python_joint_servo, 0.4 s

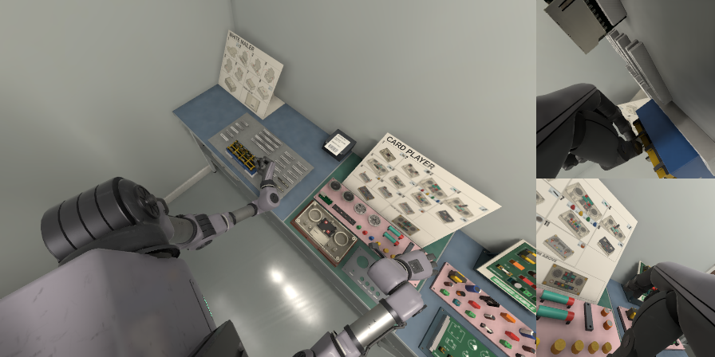R joints 12 -4 90 150 47 -156, 619 -189 138, 34 -19 -92, 88 -27 38, 96, tips 15 -12 123, 26 105 124, 5 106 125, -16 106 122, -40 102 103. L joints -1 6 56 -100 -64 37, 406 473 85, -18 98 -2, -98 -17 3, 0, tips 22 -38 125, 21 -53 124, 5 -36 72, -11 -33 67, -26 -32 63. Torso joints 578. Base. Camera 193 51 869, 23 36 -90, 84 -55 0
right.servo_j([0.211, -0.074, 1.568, 2.625, 0.817, -2.723])
right.gripper.move(0.096)
right.move_thumb(0.015, -0.012, 0.123)
right.move_index(0.026, 0.105, 0.124)
right.move_middle(0.005, 0.106, 0.125)
right.move_ring(-0.016, 0.106, 0.122)
right.move_little(-0.040, 0.102, 0.103)
left.servo_j([-0.013, 0.104, 0.977, -1.743, -1.113, 0.651])
left.gripper.move(0.000)
left.move_thumb(0.022, -0.038, 0.125)
left.move_index(0.021, -0.053, 0.124)
left.move_middle(0.005, -0.036, 0.072)
left.move_ring(-0.011, -0.033, 0.067)
left.move_little(-0.026, -0.032, 0.063)
torso.move(0.578)
base.move(0.000, 0.000, 0.000)

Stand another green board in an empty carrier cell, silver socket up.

left.servo_j([-0.008, 0.101, 0.979, -1.727, -1.103, 0.614])
left.gripper.move(0.001)
left.move_thumb(0.022, -0.044, 0.123)
left.move_index(0.020, -0.045, 0.121)
left.move_middle(0.005, -0.036, 0.073)
left.move_ring(-0.011, -0.032, 0.067)
left.move_little(-0.025, -0.032, 0.062)
